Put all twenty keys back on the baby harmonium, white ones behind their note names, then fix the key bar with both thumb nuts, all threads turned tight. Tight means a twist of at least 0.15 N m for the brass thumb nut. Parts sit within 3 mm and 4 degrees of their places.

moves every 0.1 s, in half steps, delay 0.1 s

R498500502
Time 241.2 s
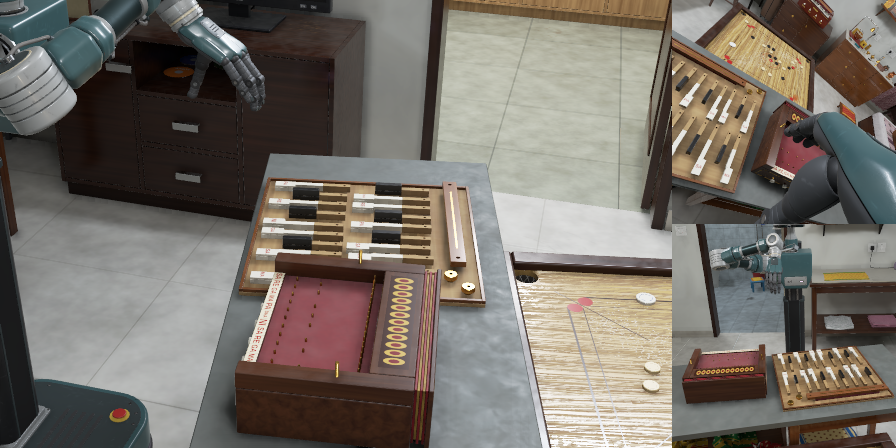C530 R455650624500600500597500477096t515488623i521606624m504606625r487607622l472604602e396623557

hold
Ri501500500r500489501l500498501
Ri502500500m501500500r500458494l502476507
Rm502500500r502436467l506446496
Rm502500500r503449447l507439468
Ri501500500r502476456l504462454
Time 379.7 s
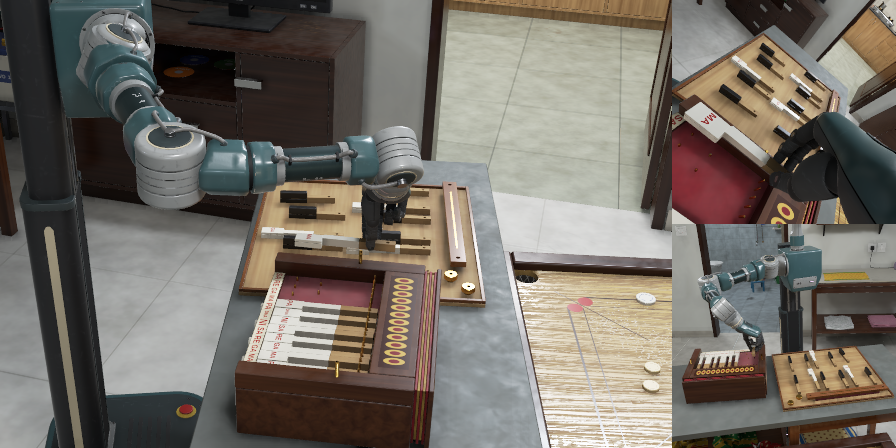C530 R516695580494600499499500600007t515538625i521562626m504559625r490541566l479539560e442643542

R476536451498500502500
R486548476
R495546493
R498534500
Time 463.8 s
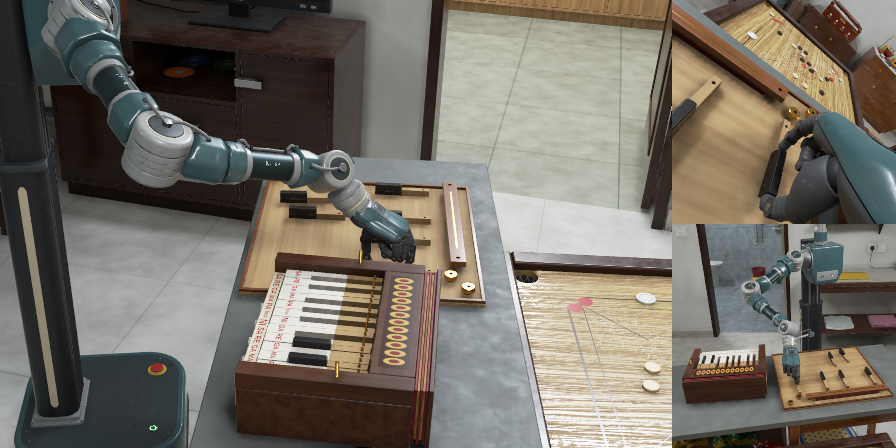C530 R530732628506600502599494489035t517512625i521582625m506543574r490540566l479539560e431661593

Rt500510499i501490499
Ri501488499
Rt500510499i500487499
hold
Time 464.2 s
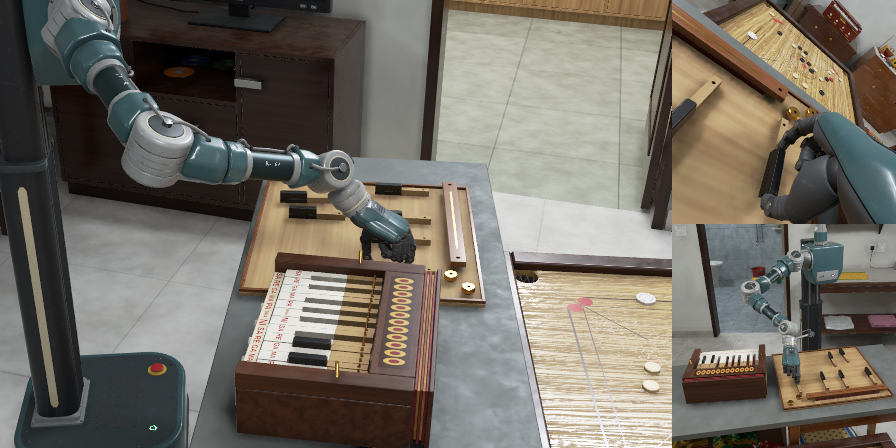C530 R530732628506600502599494489034t516513625i522581626m506543574r490540566l479539560e431661593

Ri498486498
Ri497486498
hold
hold
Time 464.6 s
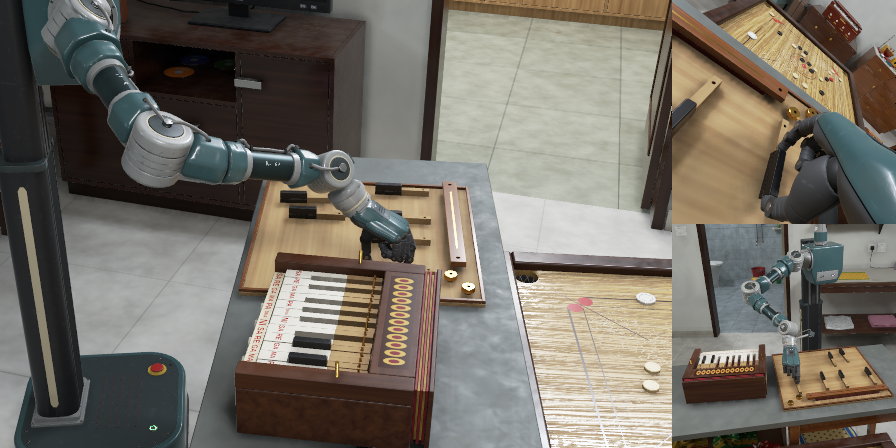C530 R530732628506600502599494489035t515512625i520579625m506543574r490540566l479539560e431661593

R496490503
R496478503
R498464500
R498458500
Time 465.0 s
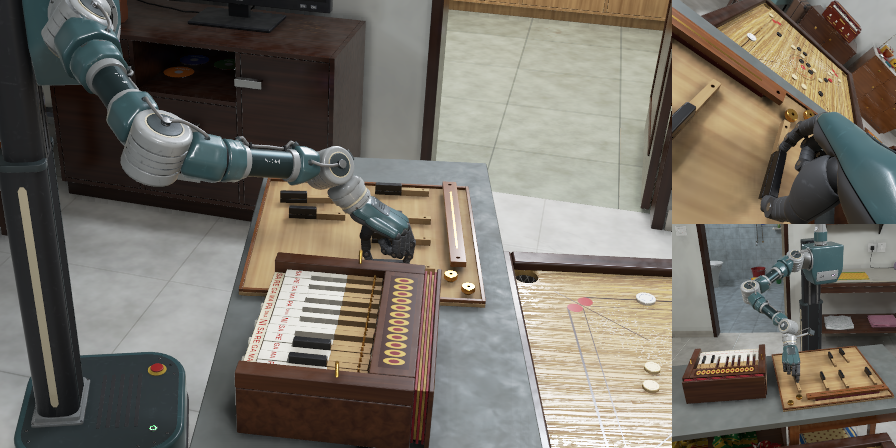C530 R530729628506600501599494489035t515511625i519579625m506543574r490540566l479539560e430659592

R498468502
hold
hold
hold
hold
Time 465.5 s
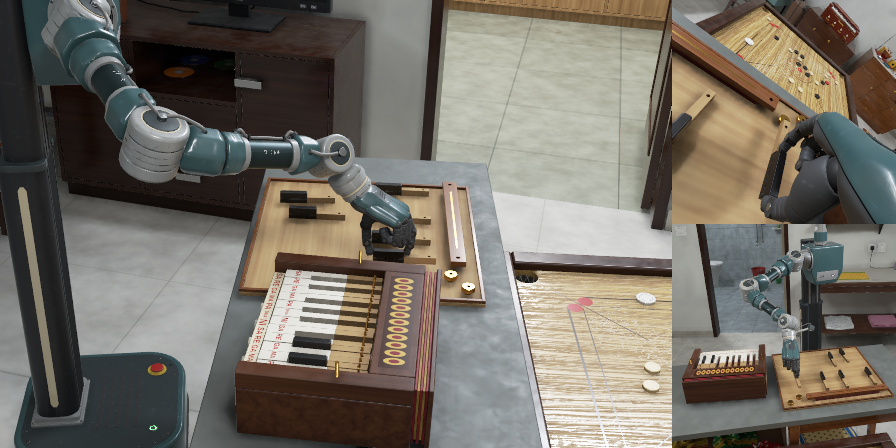C530 R530725628506600501599494489035t515511625i519579625m506543574r490540566l479539560e430658592

R498480502
R498458502
R498436500
R496424501e496468488
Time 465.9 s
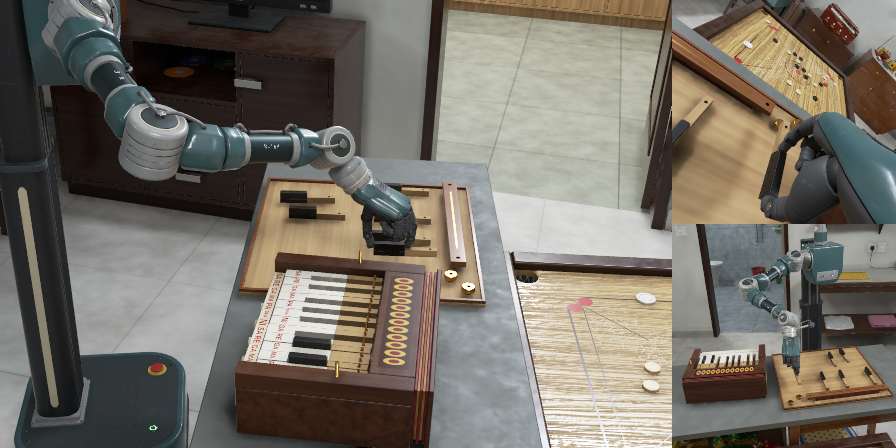C530 R530717628506600501599494489035t515511625i519579625m506543574r490540566l479539560e430655590

R495410495502500500500
R491402483
R480414455504502499500
R469436426504504499500
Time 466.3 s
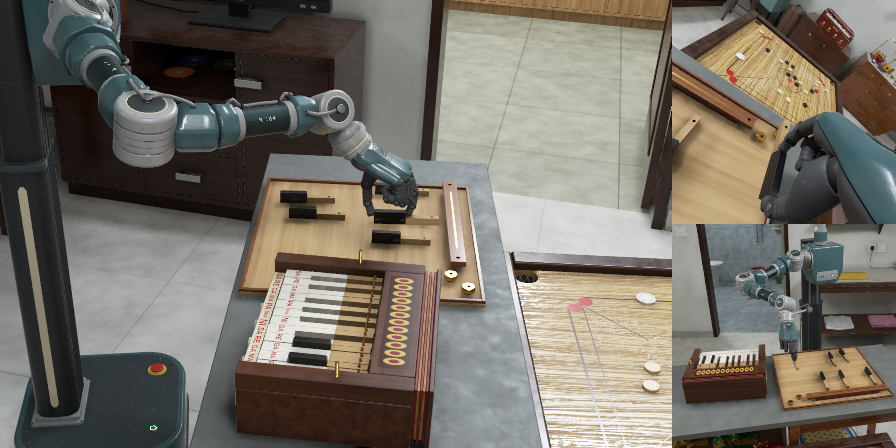C530 R528699624507600503599494489035t515511625i519579625m506543574r490540566l479539560e426648586

R460464407506504501500
R457484400508502501500
R458496396508504501500
R458498396506504499500
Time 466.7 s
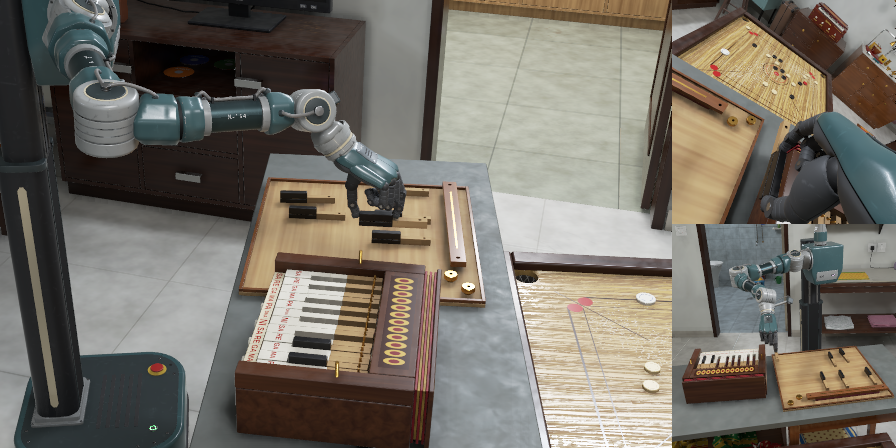C530 R520694602507599508599495486035t515511625i519579625m506543574r490540566l479539560e412641580

R456498396506504499500
R456498396506504499500
R456498396506504501500
R456498398506504501500
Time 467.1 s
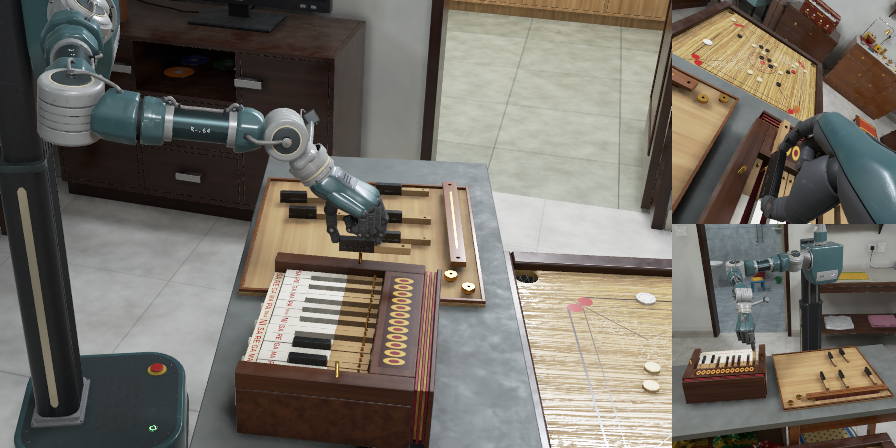C530 R511694580507599512598495482035t515511625i519579625m506543574r490540566l479539560e401635577

R456498398506504499500
R456502398506504499500
R457508404506502501500
R461518413506502501500
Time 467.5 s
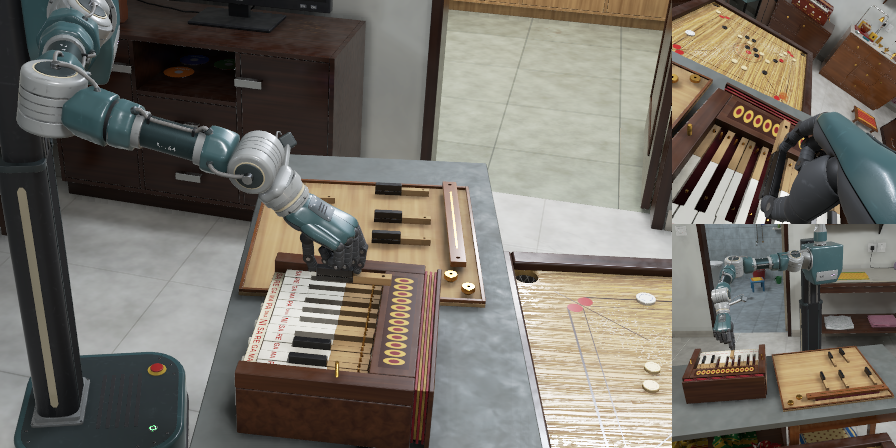C530 R503695558507598517598496479035t515511625i519579625m506543574r490540566l479539560e397633576

R470534432504502499500
R478542453502502500500
R485538470
R489528482
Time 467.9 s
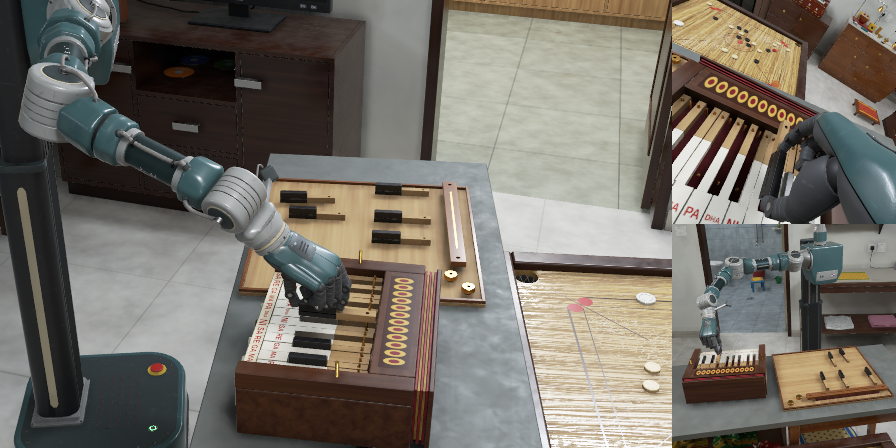C530 R498703546507598520598497478035t515511625i519579625m506543574r490540566l479539560e400635576

R493514493
hold
hold
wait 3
R499496504
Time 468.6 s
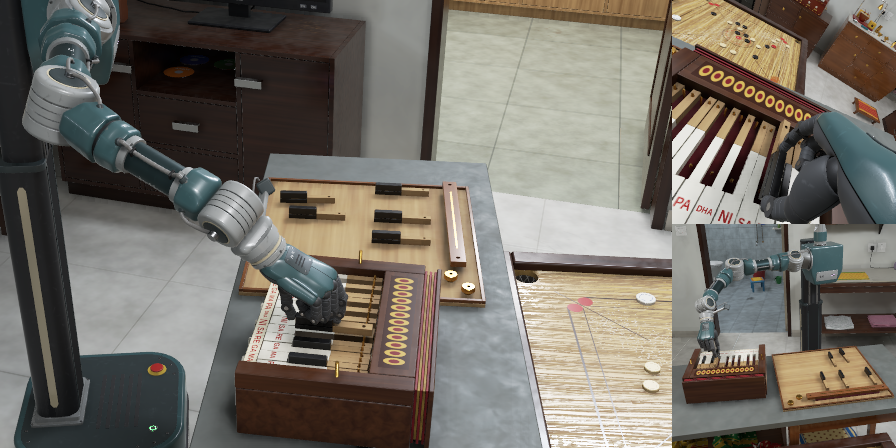C530 R498706544507598519598497478035t515511625i519579625m506543574r490540566l479539560e400636576

hold
hold
R498498502502500500500
hold
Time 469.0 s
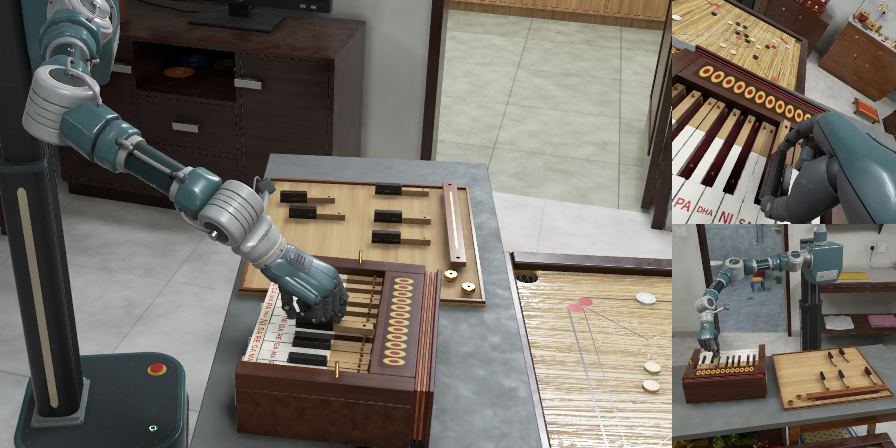C530 R498705544507598520598497478035t515511625i519579625m506543574r490540566l479539560e400636576

hold
R497502505
R495504505
R496504503
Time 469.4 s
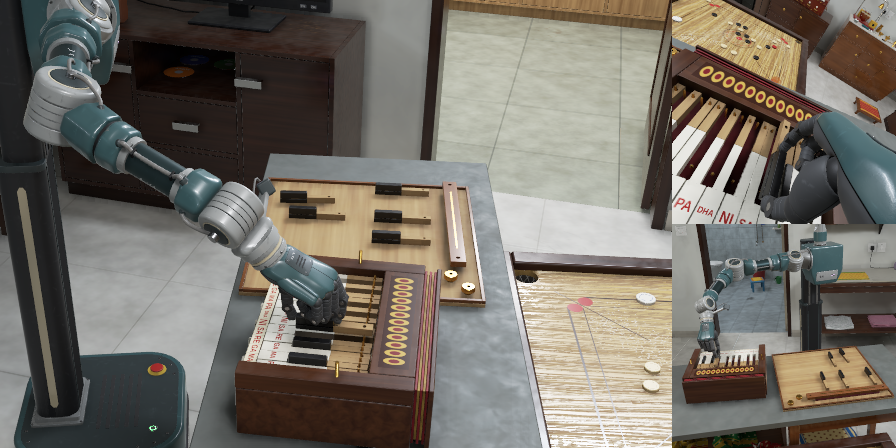C530 R498706545507598520598497478035t515511625i519579625m506543574r490540566l479539560e400636576

R498504502
R498504502
R498504502
R498504502
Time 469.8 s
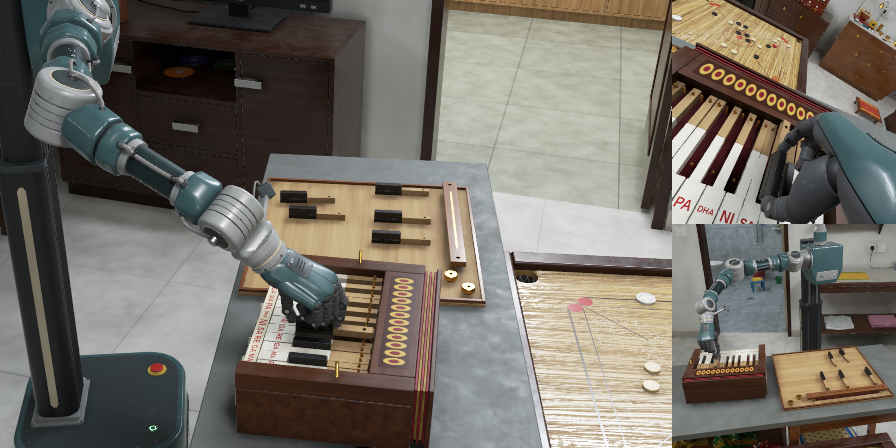C530 R498707544507598520598497478035t515511625i519579625m506543574r490540566l479539560e401637576

hold
hold
hold
R495500505499502496500
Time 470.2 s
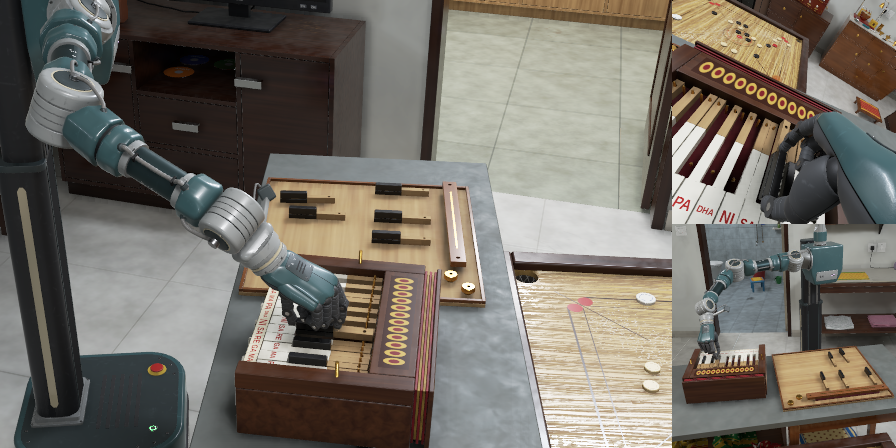C530 R498708544507598520598497478035t515511625i519579625m506543574r490540566l479539560e401637577

R495502505499502494500
R494502503499498494500
R498500498499494496500
R497498496500492498500
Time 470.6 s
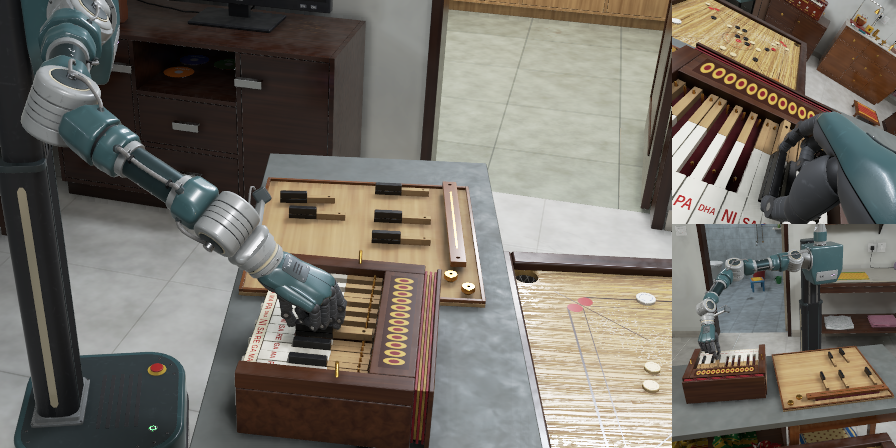C530 R498709544511597520598494479035t515511625i519579625m506543574r490540566l479539560e400636576

hold
hold
hold
R497498507500506498500
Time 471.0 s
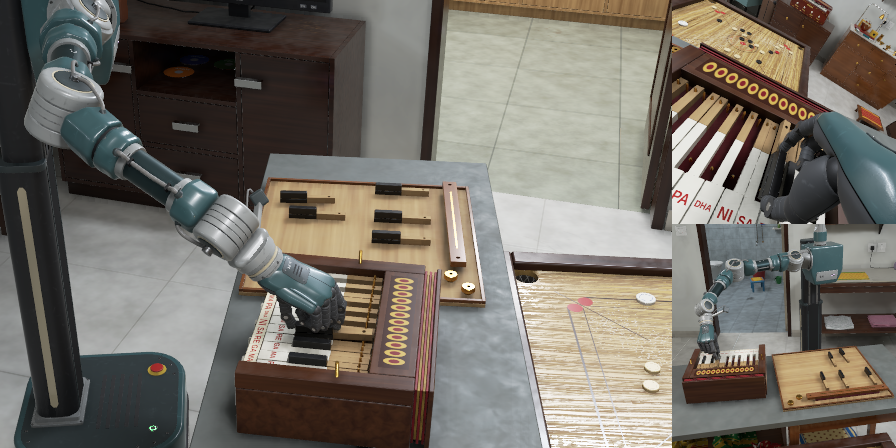C530 R498709544510597520598493481035t515511625i519579625m506543574r490540566l479539560e401637576

R497498509500510498500
R497498509500508498500
R497498505
R496500501500496498500
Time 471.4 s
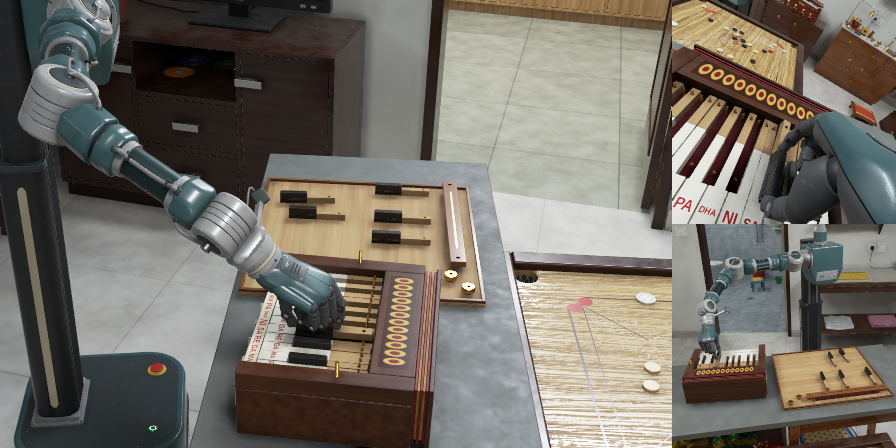C530 R498709545513597520597492476035t515511625i519579625m506543574r490540566l479539560e399635576

R497500496500490498500
R497500496500490498500
R498498498498494498500
R496498503495498495500
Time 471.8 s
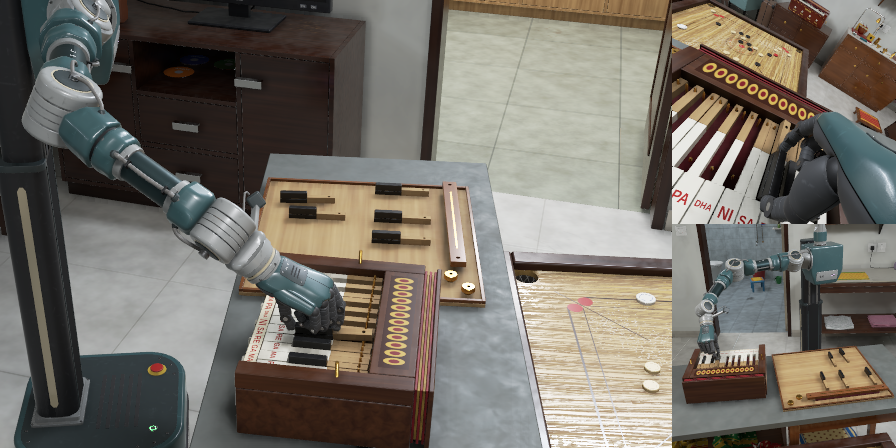C530 R497709544513597520598491482035t516511625i519579625m506543574r490540566l479539560e401637576

R495502507491502495500
R496504511484504503500
R500502514482506511500
R502502514484506513500
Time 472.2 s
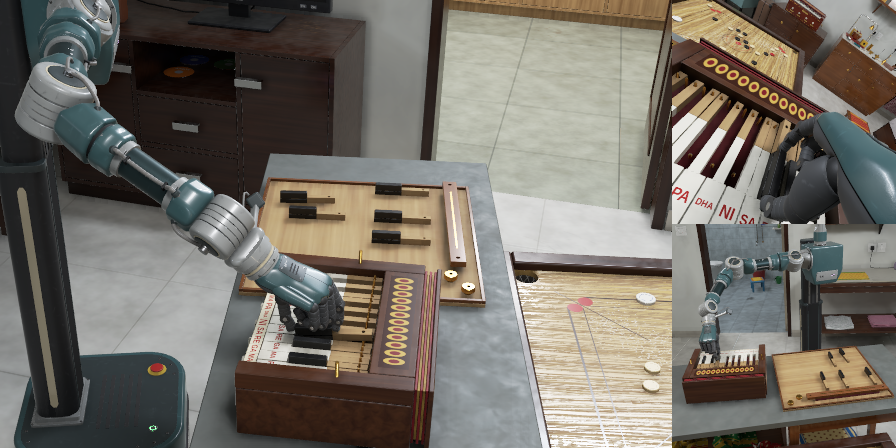C530 R497710545512599510598490481035t516511625i519579625m506543574r490540566l479539560e398634576

R502502510490504512500
R501502504493502509500
R498502502
R498500502500500502500
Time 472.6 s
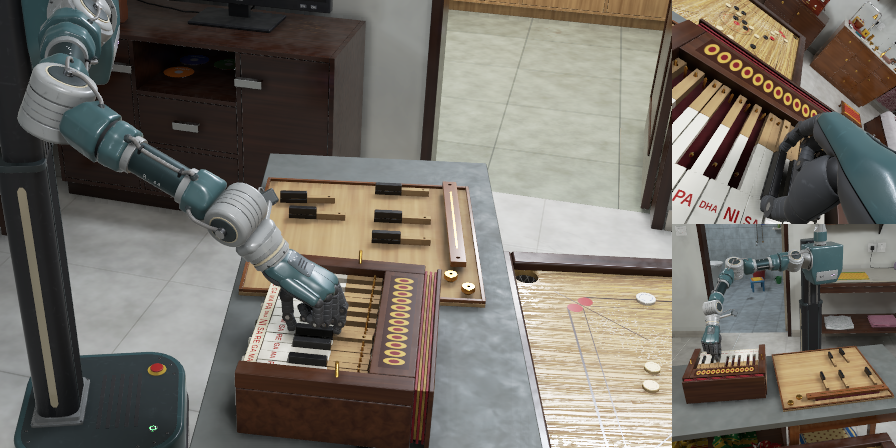C530 R498711545505600505598496479035t515511625i519579625m506543574r490540566l479539560e399635576

hold
hold
hold
Rt500506500i501499500
Rt500499500i500499500
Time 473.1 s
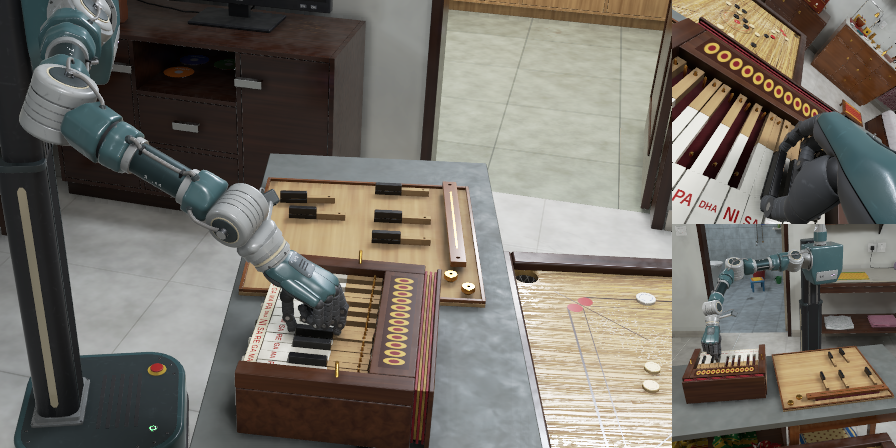C530 R498711545505600505598496479035t515511625i520580625m506543574r490540566l479539560e399635576

R496494503i500501500
R498490502t500498500i499501500
R499480504t500498500i500502500
R499470508t500497500i500502500
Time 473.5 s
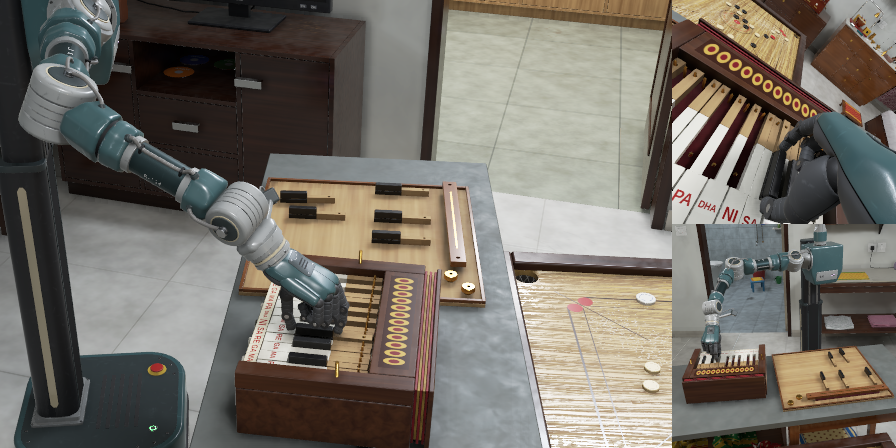C530 R498710545505600505598496479038t515509625i519582626m506543574r490540566l479539560e399635576

R504456524t500493500i499508500
R510446547t500494500i497508500
R518452572498498500500i497506500
R523466591i497502500
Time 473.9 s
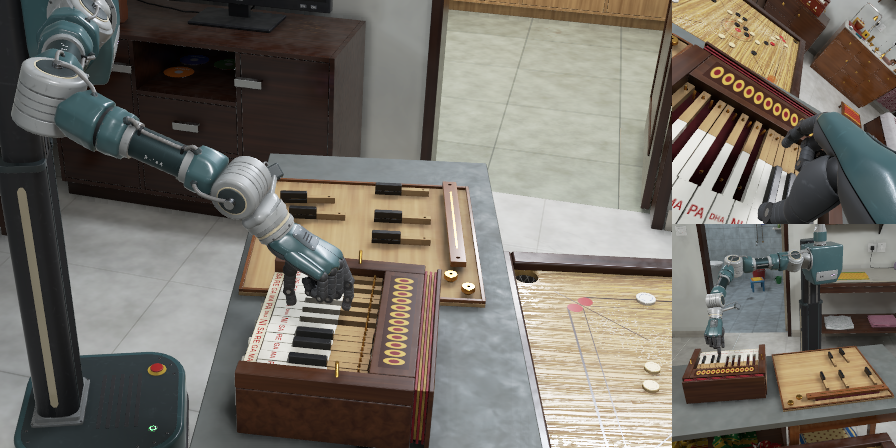C530 R500700554505600505598496480049t515503625i517590626m506543574r490540566l479539560e396632576

R527482601498498500500
R528492605498498498500
R528498607
R528498607500496500500
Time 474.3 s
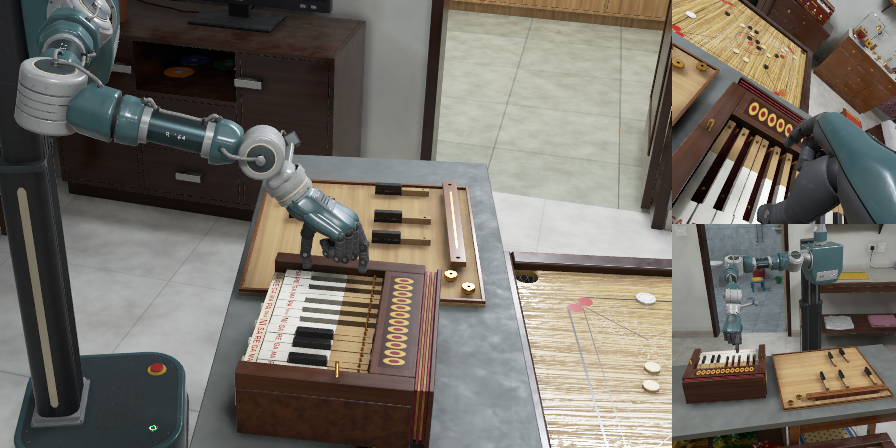C530 R506698576505600503598495481050t515502625i515590626m506543574r490540566l479539560e398633576

R528498607500496500500
R528500607
R528500605498498498500e544528509
R528498605e549528514
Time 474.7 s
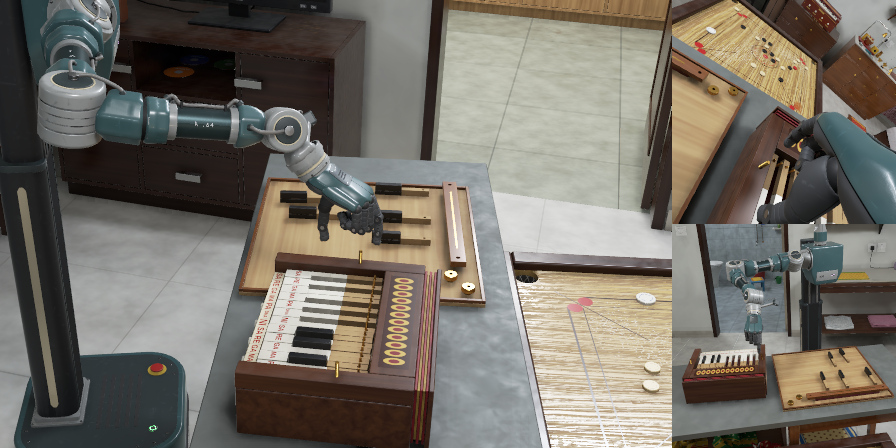C530 R512698598505600502599495483050t515502625i515590626m506543574r490540566l479539560e406639578

R528498607e554528517
R528504605500498500500
R528510605498496500500
R525520603
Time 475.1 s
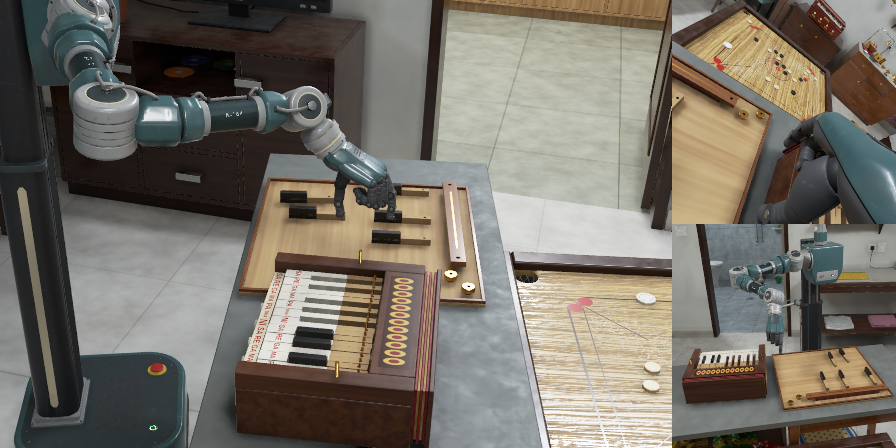C530 R519699620505600501599495485050t515502625i515590626m506543574r490540566l479539560e418646582

R525532601
R524540595500498498500
R523548591498496498500
R523552589e555536548
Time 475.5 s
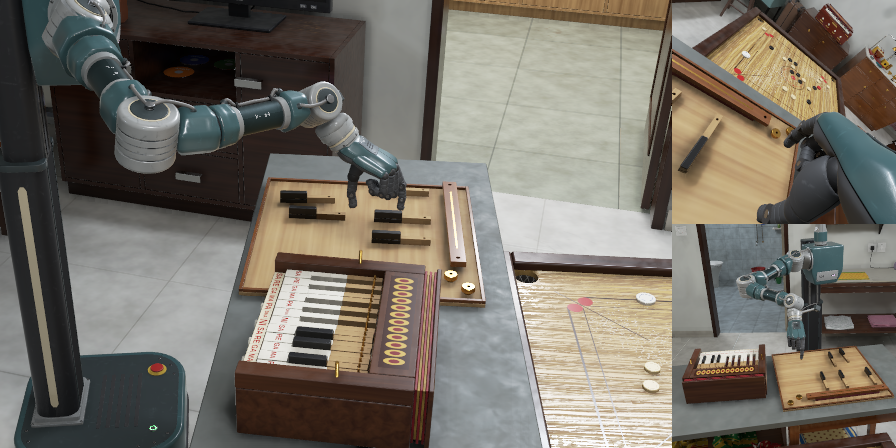C530 R524707641506600500599494487050t515502625i515590626m506543574r490540566l479539560e431655591

R521556586e551536550
R519554578498498498500
R512552561
R509548543
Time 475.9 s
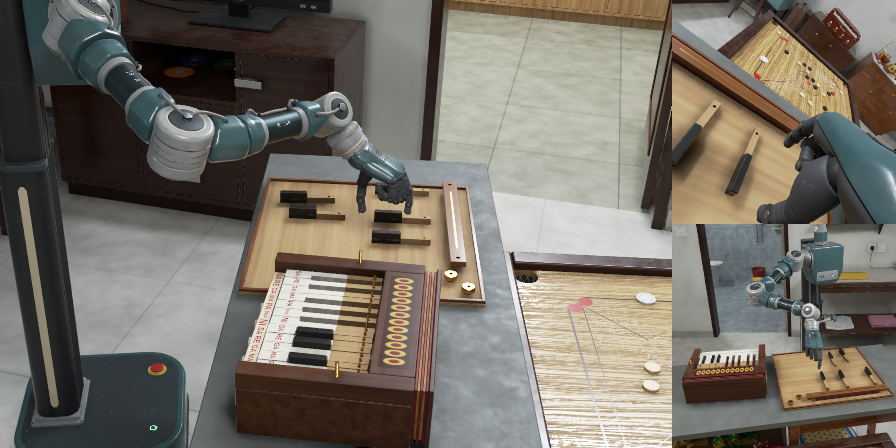C530 R529719657506600499599494488050t515502625i515590626m506543574r490540566l479539560e441663602

R504544524
R500534510
R496518503
hold
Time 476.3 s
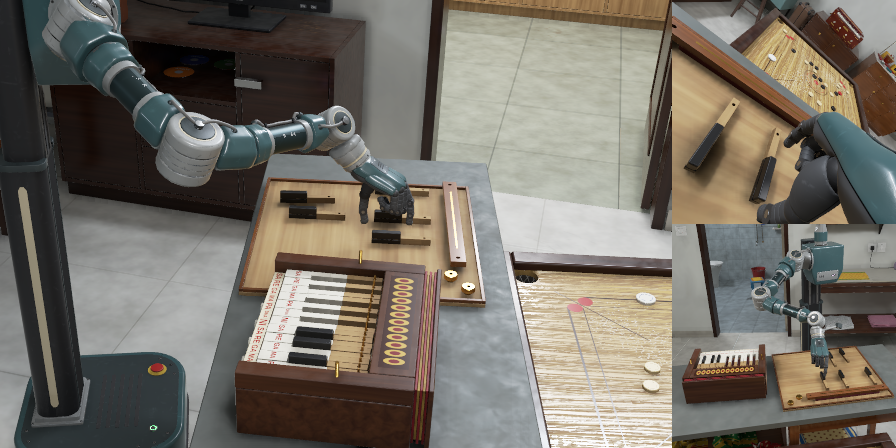C530 R529726660506600499599494488050t515502625i515590626m506543574r490540566l479539560e442666605

R498498500
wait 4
R498500500
hold
hold
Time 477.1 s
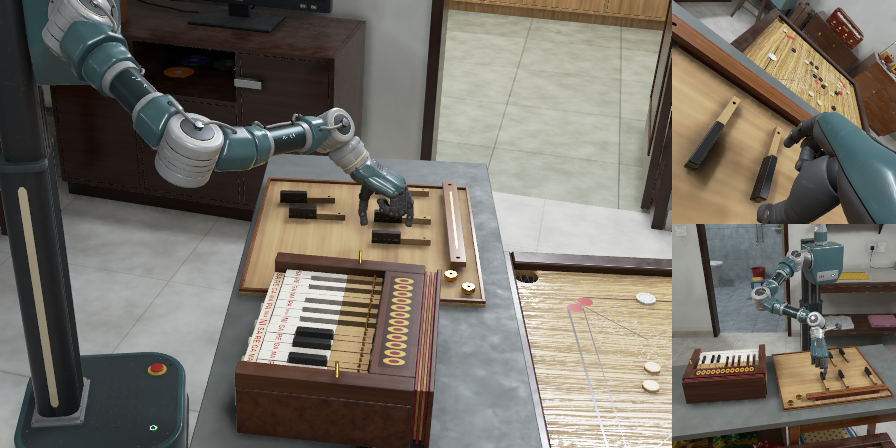C530 R529726659506600500599494488050t515502625i515590626m506543574r490540566l479539560e442667605

hold
R498508500502500500500
R498518500504498499500
R498522500
R498522500
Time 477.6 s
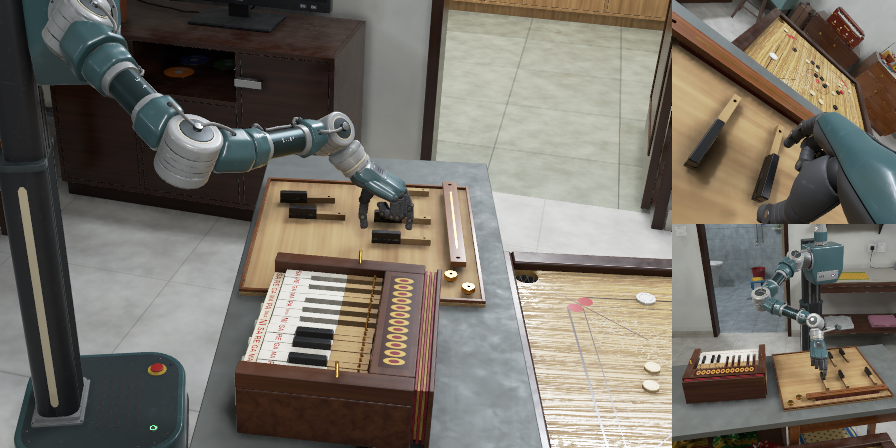C530 R530729659506600501599494489050t515502625i515590626m506543574r490540566l479539560e441668605

R498516500
hold
R498500502500500500500
hold
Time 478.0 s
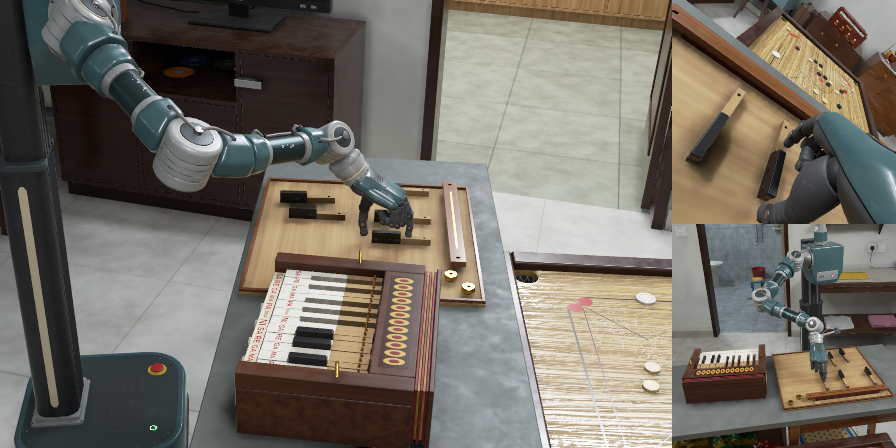C530 R530732659506600502599494489050t515502625i515590626m506543574r490540566l479539560e441669605

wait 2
Rt502515500i506490501
hold
Ri504491500
Ri501495499
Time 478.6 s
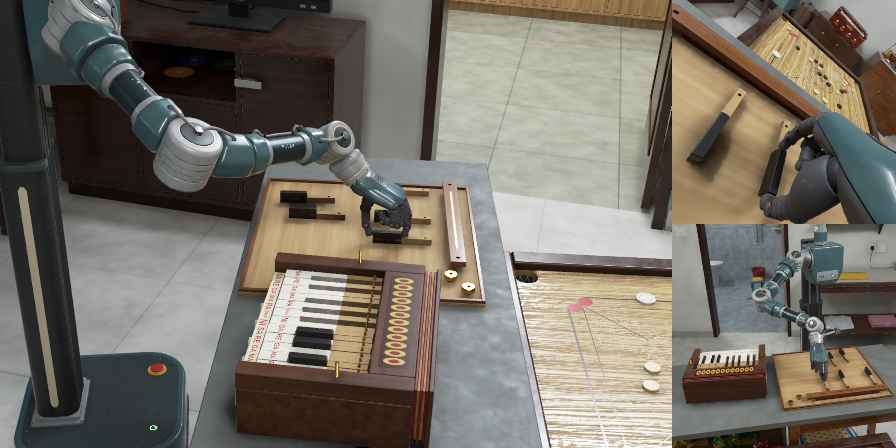C530 R530732659506600502599494489035t517513625i521583626m506543574r490540566l479539560e441669605

Rt500508499i501494499
Ri501491499
Ri500488499
Ri499487499
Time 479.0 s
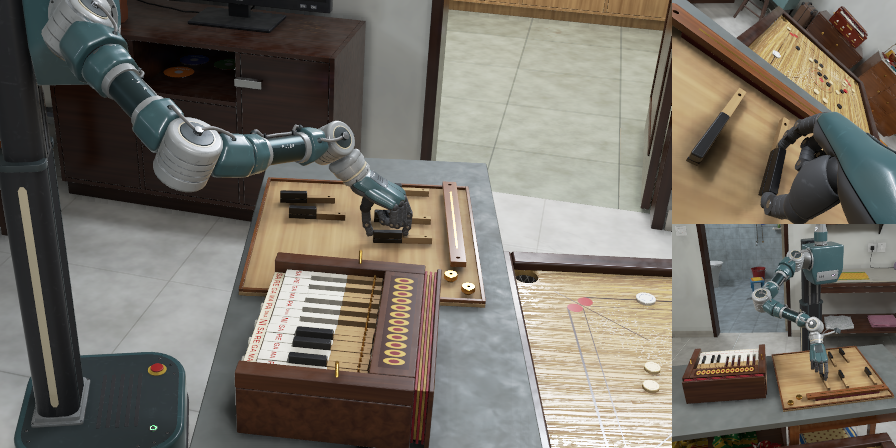C530 R530732659506600502599494489034t516514625i522582626m506543574r490540566l479539560e441669605

Rt500508499
Rt500510499i499489499
hold
hold
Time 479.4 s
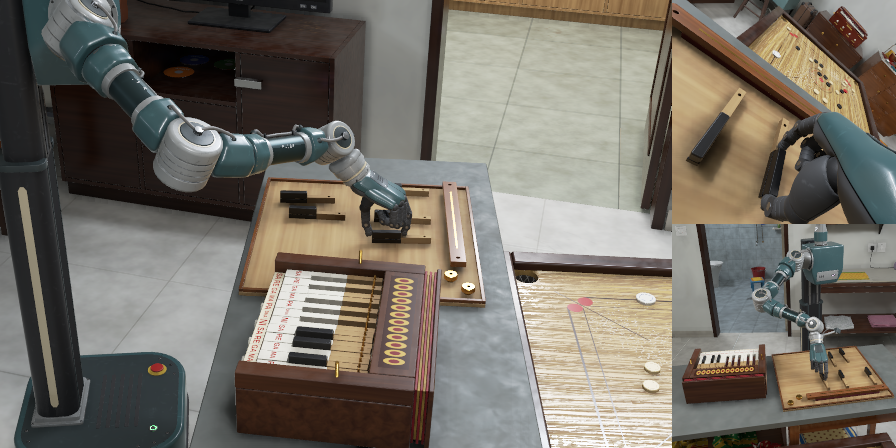C530 R530732659506600502599494489034t515513624i522580626m506543574r490540566l479539560e441669605

R498490500
R498480502
R498464502
R498458502
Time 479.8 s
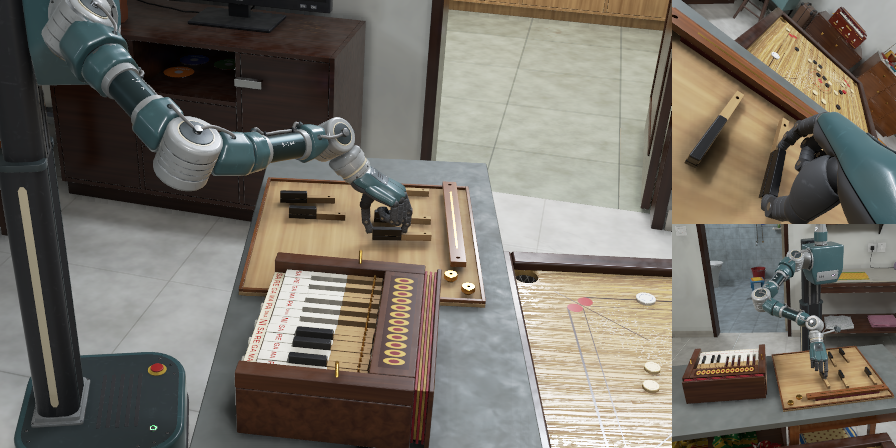C530 R530728659506600502599494489034t515513624i522580626m506543574r490540566l479539560e441667605

R498470500
R498488502
hold
hold
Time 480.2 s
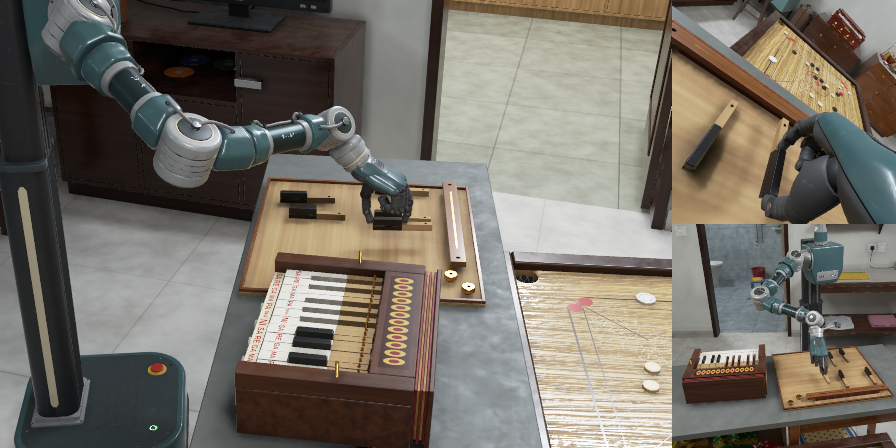C530 R530724659506600501599494489034t515513624i522580626m506543574r490540566l479539560e441666604

R498480502
R496462499e503480491
R491446485502500500500e494468479
R486442466
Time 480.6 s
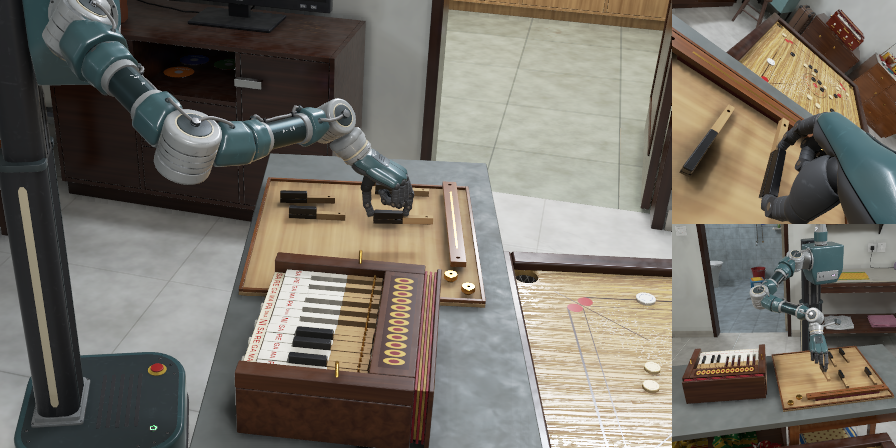C530 R529718658506600502599494489034t515513624i522580626m506543574r490540566l479539560e441662602

R480438442502502500500
R476440427504504501500
R472440418506504501500
R471440414
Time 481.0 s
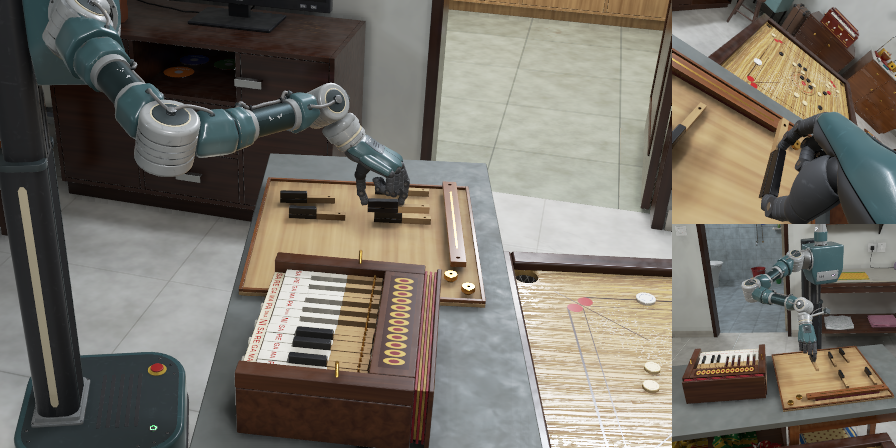C530 R525705643506600505599495487034t515513624i522580626m506543574r490540566l479539560e432654591

R471446410504502499500
R470454406504504501500
R467466402506504501500
R467476400506504501500
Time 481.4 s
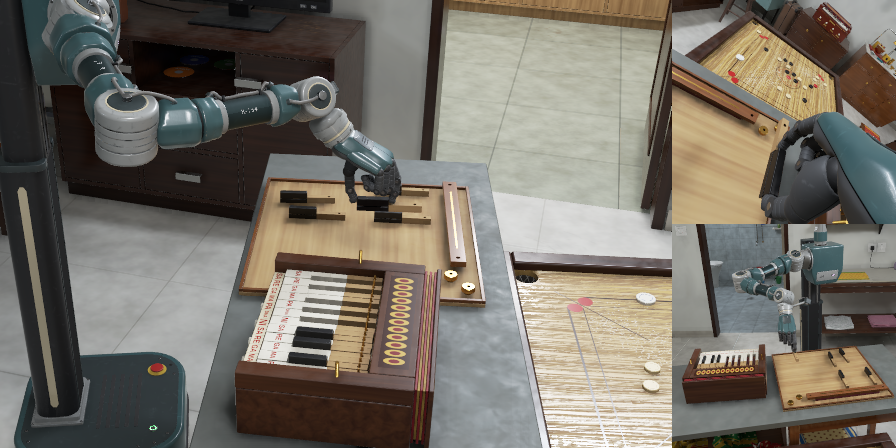C530 R519696623506600508599496484034t515513624i522580626m506543574r490540566l479539560e418646582

R465486398506504501500
R464494396504504499500
R466496396504504499500
R464498396506504501500
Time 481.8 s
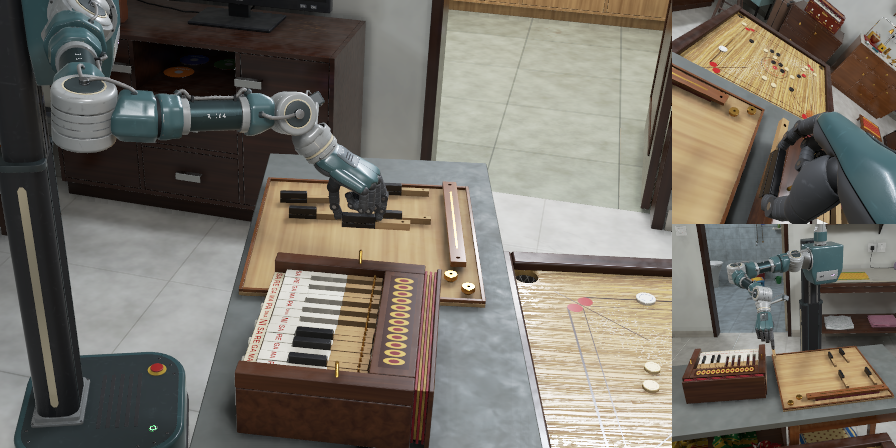C530 R512694600506599512598496481034t515513624i522580626m506543574r490540566l479539560e405638577

R465498398506504501500
R464498396504504499500
R466498396504504499500
R465502398506504501500
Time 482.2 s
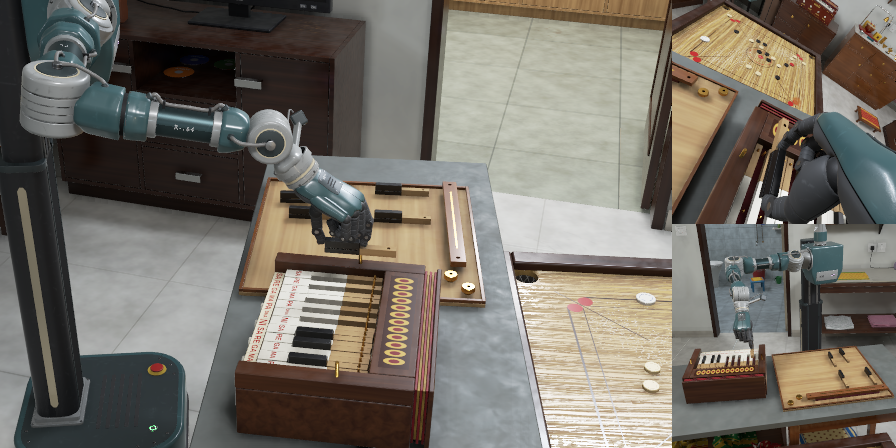C530 R505695578506599516598497478034t515513624i522580626m506543574r490540566l479539560e397632576

R468510406506504501500
R469520414504502499500
R477532435502502500500
R482540454
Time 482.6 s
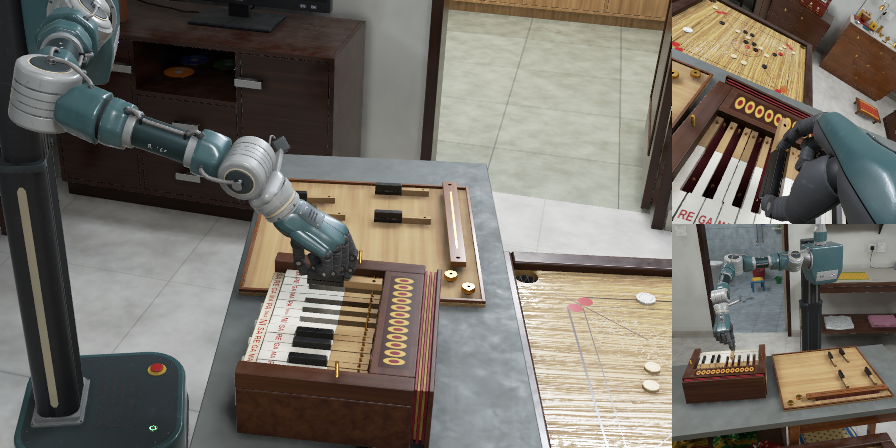C530 R500699559506598520597498476034t515513624i522580626m506543574r490540566l479539560e396631576

R487536472500500500500
R491526481
R495514493
R496504501
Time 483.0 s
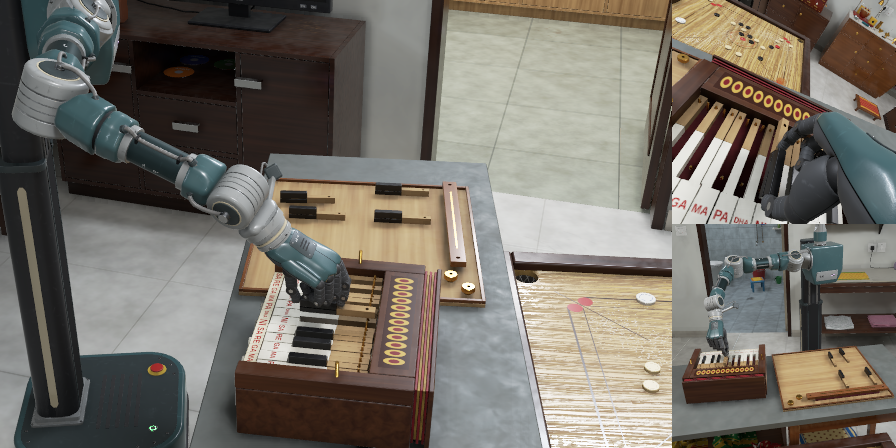C530 R498705554506598520597499476034t515513624i522580626m506543574r490540566l479539560e397633576

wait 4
R499498504
hold
R499496504
hold
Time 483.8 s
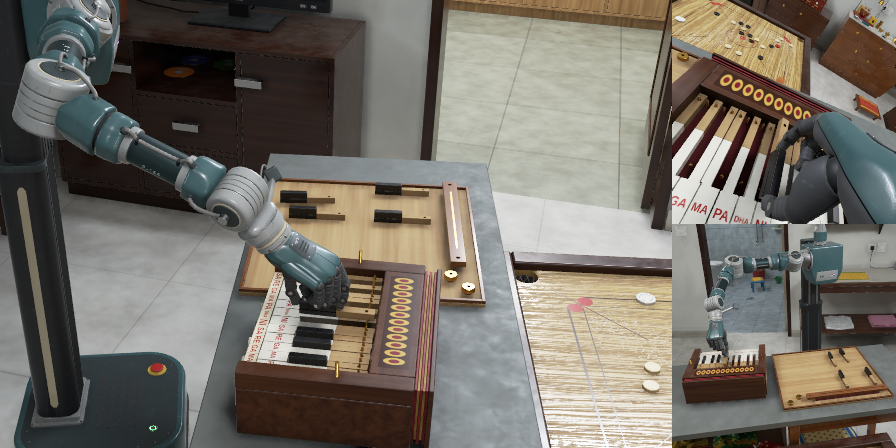C530 R498705554506598520597499476034t515513624i522580626m506543574r490540566l479539560e397633576

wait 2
R497500505502500500500
R497504505
R496506503
R498506502500502500500
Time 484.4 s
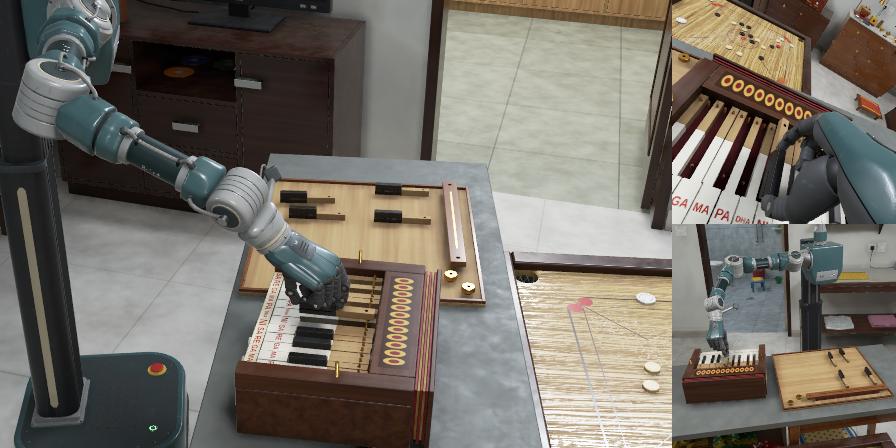C530 R498706555506598521597499476034t515513624i522580626m506543574r490540566l479539560e397633576

R498504502
R499502504
R498502502
R498502502
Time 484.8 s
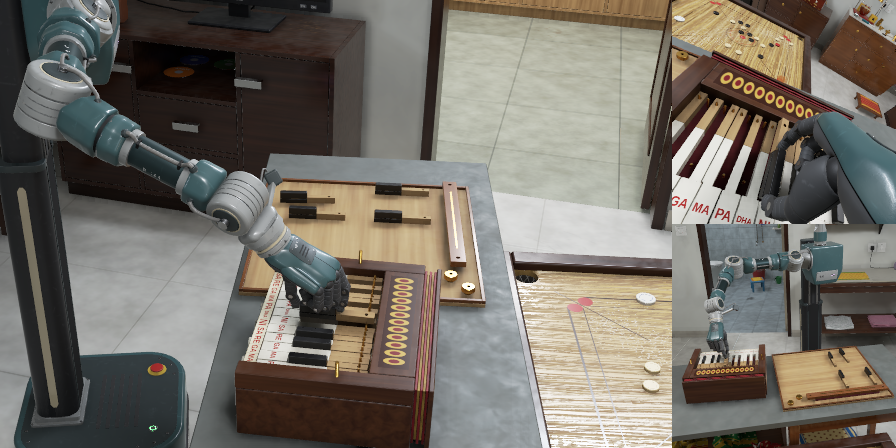C530 R498707555506598521597499475034t515513624i522581626m506543574r490540566l479539560e398634576

hold
hold
hold
R497500505499502496500
R495504505501502492500
